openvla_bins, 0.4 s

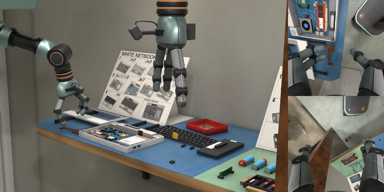R 53 -9 843, 0 98 21, -21 -20 96, 126, tips 0 -75 146, 12 74 147, -12 74 147. L -257 77 1550, 14 92 35, -68 35 -65, 60, tips 0 45 145, 12 -33 135, -12 -31 132. Base. Camera 467, 0 -98 -20

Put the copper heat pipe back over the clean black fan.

128 128 128 128 128 128 255 128 128 128 128 128 128 128 128 128 124 127 147 124 127 126 59 128 118 119 128 139 128 128 137 128 128 128 128
